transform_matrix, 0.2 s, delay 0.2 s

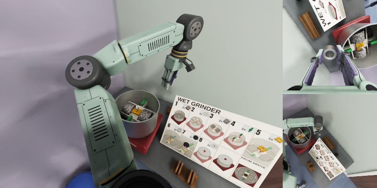R 667 -139 317, 11 7 -99, -57 82 0, 36. Base. Camera 242 1 581, 78 0 -62, 1 -100 0
matrix: -0.811 -0.575 0.107 0.667 -0.570 0.818 0.072 -0.139 -0.129 -0.003 -0.992 0.317; gripper: 0.036
base: 0.000 0.000 0.000

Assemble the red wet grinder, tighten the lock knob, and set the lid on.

matrix: -0.659 -0.748 0.081 0.625 -0.742 0.663 0.098 -0.045 -0.127 0.004 -0.992 0.300; gripper: 0.000
